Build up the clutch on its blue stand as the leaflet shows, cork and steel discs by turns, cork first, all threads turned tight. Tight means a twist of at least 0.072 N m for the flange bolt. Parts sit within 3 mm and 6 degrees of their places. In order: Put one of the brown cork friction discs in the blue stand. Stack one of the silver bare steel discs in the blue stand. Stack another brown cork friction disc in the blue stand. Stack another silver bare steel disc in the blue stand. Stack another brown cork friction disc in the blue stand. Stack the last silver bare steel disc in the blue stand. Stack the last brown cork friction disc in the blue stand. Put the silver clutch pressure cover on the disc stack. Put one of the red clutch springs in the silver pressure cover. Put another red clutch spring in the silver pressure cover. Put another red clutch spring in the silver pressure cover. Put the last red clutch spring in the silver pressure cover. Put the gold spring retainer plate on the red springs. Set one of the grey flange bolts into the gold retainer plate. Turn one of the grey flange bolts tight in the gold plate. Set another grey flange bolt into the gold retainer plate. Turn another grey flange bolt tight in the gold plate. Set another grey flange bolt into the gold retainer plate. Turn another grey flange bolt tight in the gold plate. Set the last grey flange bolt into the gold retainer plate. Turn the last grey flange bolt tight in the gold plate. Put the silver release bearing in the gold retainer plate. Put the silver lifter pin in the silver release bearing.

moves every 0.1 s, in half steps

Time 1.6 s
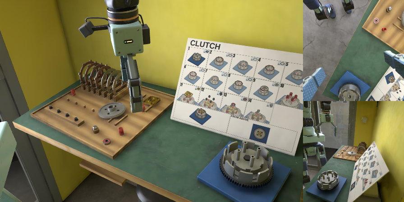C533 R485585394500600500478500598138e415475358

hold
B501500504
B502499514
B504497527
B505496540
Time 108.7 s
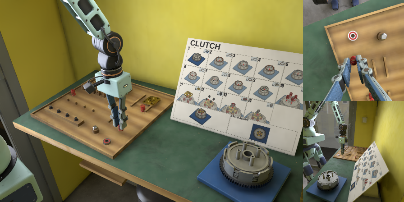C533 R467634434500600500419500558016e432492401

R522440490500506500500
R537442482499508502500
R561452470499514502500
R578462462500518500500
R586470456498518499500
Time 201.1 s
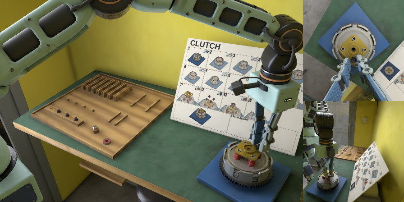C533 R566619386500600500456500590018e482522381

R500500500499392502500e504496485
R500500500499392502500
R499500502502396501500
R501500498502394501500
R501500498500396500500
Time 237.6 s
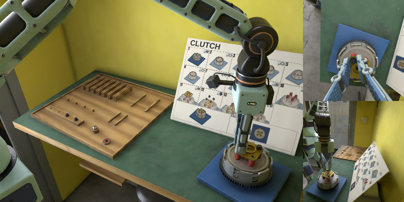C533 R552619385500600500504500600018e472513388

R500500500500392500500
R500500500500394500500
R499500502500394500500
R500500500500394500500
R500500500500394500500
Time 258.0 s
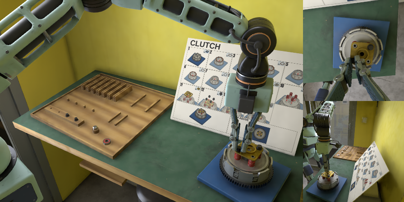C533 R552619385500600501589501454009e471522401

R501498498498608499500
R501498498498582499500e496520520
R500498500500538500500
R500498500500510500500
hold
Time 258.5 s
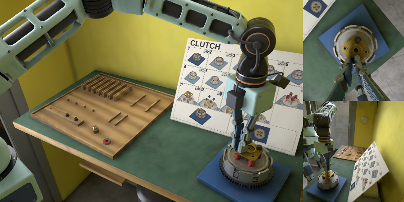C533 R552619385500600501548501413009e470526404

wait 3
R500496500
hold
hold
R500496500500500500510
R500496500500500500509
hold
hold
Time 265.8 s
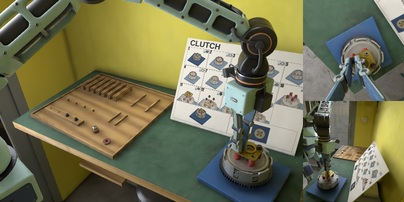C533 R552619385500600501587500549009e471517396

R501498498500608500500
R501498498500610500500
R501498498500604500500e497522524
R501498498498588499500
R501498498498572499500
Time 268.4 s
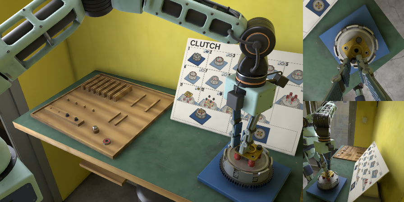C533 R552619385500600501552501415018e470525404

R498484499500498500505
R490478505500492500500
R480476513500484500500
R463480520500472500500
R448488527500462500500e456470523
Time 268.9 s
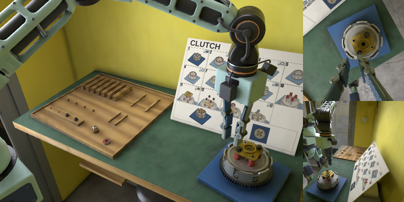C533 R546614388500600501566501425023e465519405

R438498534499454502500e447468524
R431504538499448502500
R426508539499446502500
R428508539500446500500
R430508540500448500500
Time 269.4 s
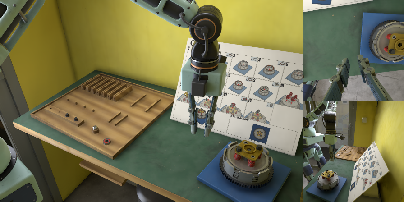C533 R527615398500600501594500465023e450508409

R428508539499446502500
R429506538498446501500
R428506539499446502500e448470499
R428508539499446502500
R428508539500446500500
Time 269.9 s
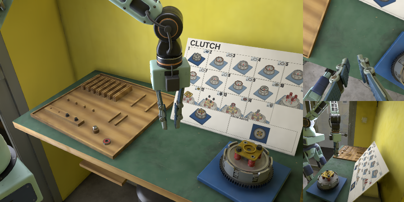C533 R507617409500600500599500516023e435499409

R428508539500446500500
R429508538499448502500
R429508538499448502500
R428508539500448500500
R428506539500446500500
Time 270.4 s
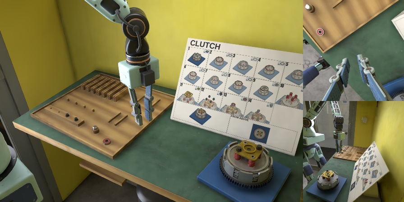C533 R487619420500600500578500563023e424492404

R428508539499446502500
R428508539499446502500
R429508538502446501500
R426508539502446501500
R428506539499448502500e472494496
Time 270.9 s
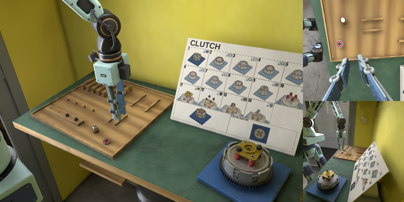C533 R467622430500600500536500593023e416487400

R428508539499446502500e471496500
R431508538500446500500e476496497
R429508538500446500500
R430506540501448502500
R430508540501448502500
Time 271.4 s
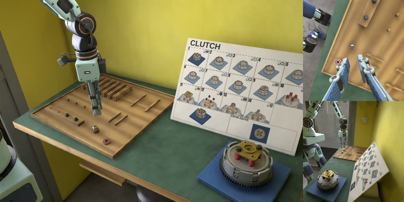C533 R447624441499600500486500599023e409487400

R428508539500446500500
R427508537500446500500
R426508539502446501500
R431508538501448502500
R431508538499448502500
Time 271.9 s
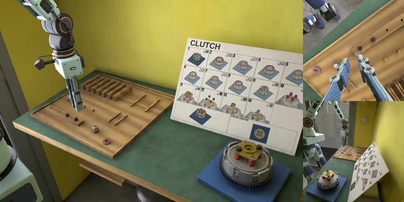C533 R427626451499600500439500579023e404488401

R432514539500452500500
R436520533500458500500
R448528527502470501500
R463530520502480501500
R478526512
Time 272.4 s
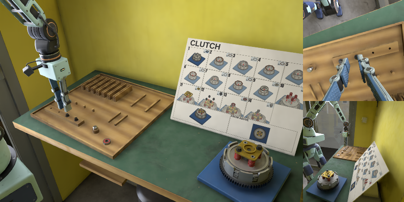C533 R413633459500600500418500557023e399492407

R487520509
R494510505501500502500
R500504500
R501500498500500500500
hold
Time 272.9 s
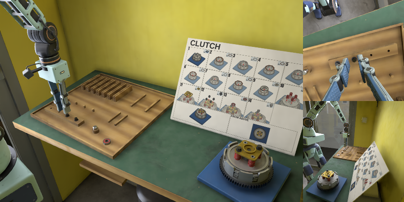C533 R412635459499600500418500557023e399494409

R500500500
hold
R501504502500502500500
R503510505500504500500
R505516506500506500500
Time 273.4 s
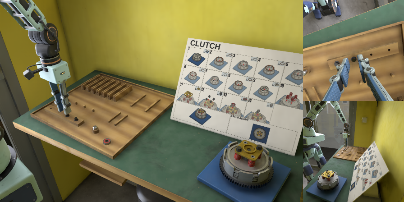C533 R413636460499600500419500558023e399495410

R505520506500506500500
R503520505
R501518502500502500500
R501512502
R500508500
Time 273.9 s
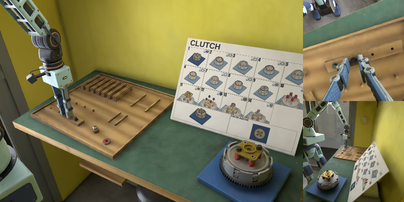C533 R413641461499600500420500561023e399498413

R500504500
hold
hold
R500500500500500500477
hold
hold
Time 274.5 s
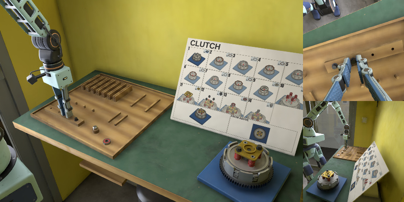C533 R413641461499600500420500561011e399498414

hold
hold
hold
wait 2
R500498500
R500494500e491498495
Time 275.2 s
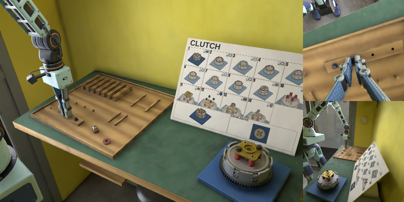C533 R413641461499600500420500561009e399498414

R500488500
R500482500
R501466498
R505452497500498500500
R519446491500496500500
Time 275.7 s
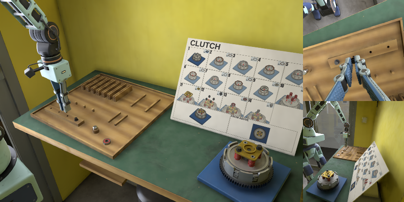C533 R414633460499600500420499560009e398494409

R536448483500492500500
R558458471498486499500
R577468464498482499500
R590476457500480500500
R594480455500480500500
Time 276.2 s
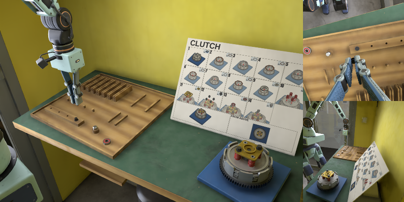C533 R431622453499600500413499549009e408486399

R597482451498478499500
R597482453498478499500
R596482455499478498500
R597480451499478498500
R597482451500478500500
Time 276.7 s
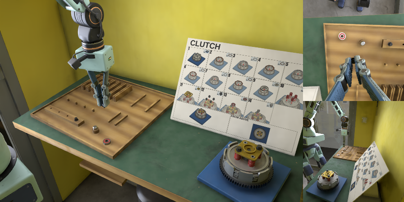C533 R455618441499600500405500531009e420484392

R596482455500478500500e536498485
R596482455499478498500
R594482455499478498500
R597482453500478500500
R596486455500478500500
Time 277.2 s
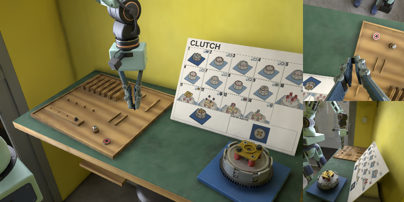C533 R482613428499600500401499510009e432484388

R597490453499478498500
R597492453499478498500
R597496453501478498500
R597498453501478498500
R597498451500478500500
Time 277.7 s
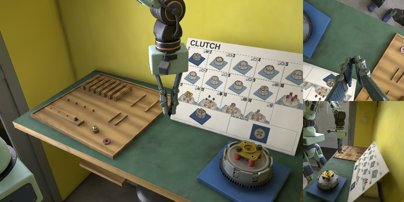C533 R508610416499600500401499489009e446489385

R597498453500478500500e556530493
R599498454501478498500e557534491
R599498454501478498500e558536486
R597498451501478498500
R594500455501478498500
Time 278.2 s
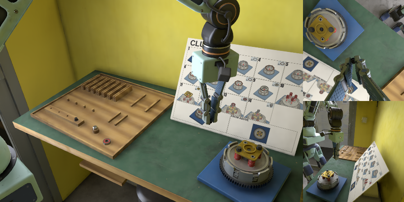C533 R538610402499600500406499466009e463499382

R588506457501480498500
R575514464501484498500
R560520472501490498500
R541524481501494498500
R522522490
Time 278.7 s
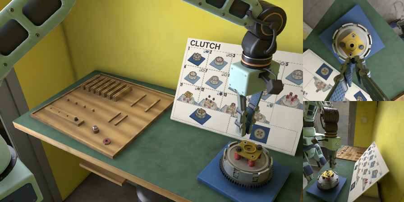C533 R556613393499600500411499454009e477512377

R510516495
R504508499
hold
hold
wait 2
R498502501
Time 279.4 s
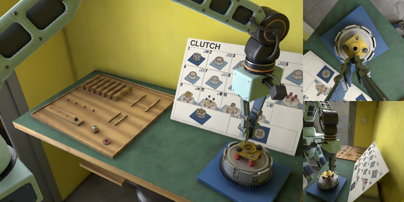C533 R559616392500600500411500454009e478513377

R498506501
R499506502
R500504500
hold
hold
hold
